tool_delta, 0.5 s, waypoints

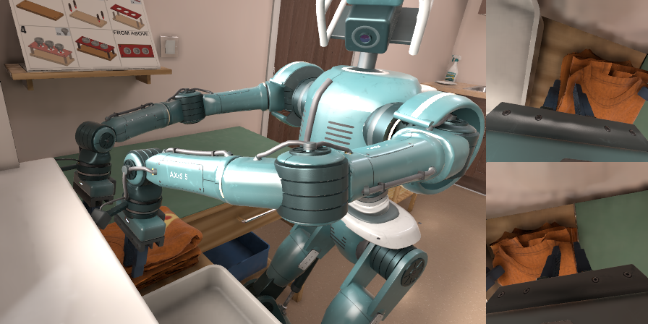R -317 440 600, -10 98 -17, -69 6 72, 26. L -184 440 487, -15 99 -8, -67 -5 74, 26. Base. Camera 516, 3 39 92, 100 -7 0

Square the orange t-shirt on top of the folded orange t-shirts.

R498500509497501501500 L501509508504500501500 B500500500
